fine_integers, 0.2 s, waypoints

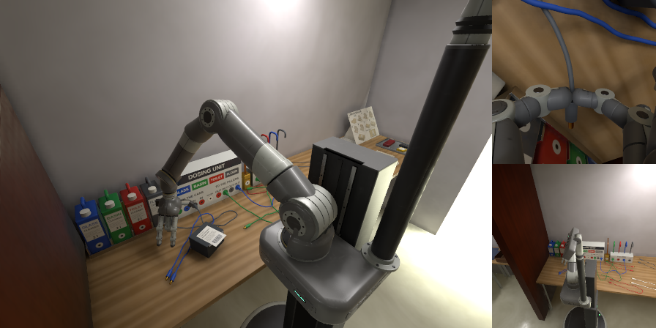R 295 -568 73, 11 0 -99, 56 83 6, 0, tips 0 -15 157, 30 102 173, 0 8 160, -30 97 175. Base. Camera 448 278 841, -50 -72 -48, -82 58 -1
29497,-56760,7265,8943,28953,445,0,0,-1470,15739,3034,10236,17302,0,781,16013,-3034,9737,17499,0,0,0

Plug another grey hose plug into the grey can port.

30116,-56816,7181,12014,27812,323,0,0,163,14704,3034,9961,17474,0,-1848,14084,-3034,9554,17570,8,0,1
